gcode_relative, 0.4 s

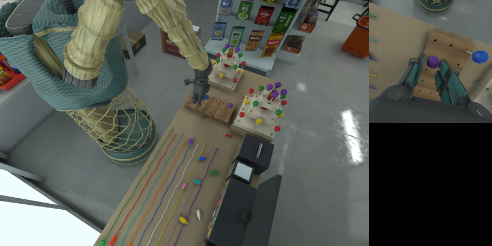R 606 -234 921, 0 1 -100, 52 85 1, 35. Base. Camera 456 -845 1704, 6 51 -86, 100 -9 2

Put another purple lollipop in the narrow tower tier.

G91 G1 X-0.1 Y-0.1 Z-0.4 A-0.3 B-0.4 C0.0 S22.0
